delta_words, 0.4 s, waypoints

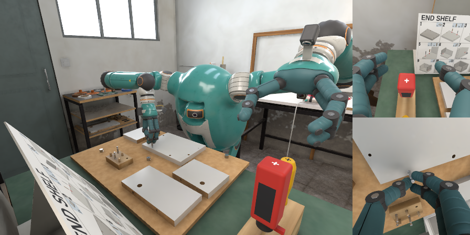R -115 324 685, 4 95 -30, 61 -26 -75, 0, tips 0 -7 145, 12 8 146, -12 5 145. L 146 96 256, -64 49 -60, -69 -1 73, 80, tips 0 49 145, 12 -48 147, -12 -48 147. Base. Camera 391, -1 32 95, 100 3 0

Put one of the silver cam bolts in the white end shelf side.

R down 1 away 2 cw 19 open 1t500504498i500494498m500500499 L right 0 open 1t500500500i500500500m500500500
